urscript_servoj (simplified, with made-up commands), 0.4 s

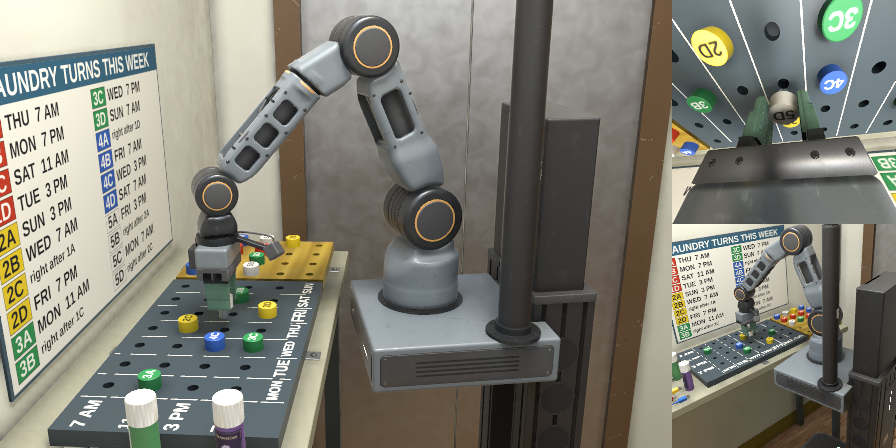R joints -12 14 123 0 43 22, 421 74 82, 0 0 -100, 19 98 0, 32. Torso joints 540. Base. Camera 328 1158 540, -9 -95 -29, -99 10 -2
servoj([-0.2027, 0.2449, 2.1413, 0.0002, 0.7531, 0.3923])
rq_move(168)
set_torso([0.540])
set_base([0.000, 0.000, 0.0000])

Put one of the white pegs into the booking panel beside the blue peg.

servoj([-0.1999, 0.2879, 2.1501, 0.0000, 0.7017, 0.3896])
rq_move(195)
